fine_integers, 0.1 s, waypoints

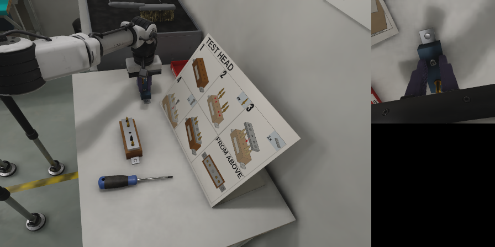R 719 53 37, 1 -1 -100, -96 -28 -1, 20. Camera 764 -583 617, 13 63 -77, 99 -5 13
71850,5314,3714,-25124,18827,-208,1973

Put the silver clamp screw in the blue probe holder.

71842,5363,3846,-25130,18821,-207,2244
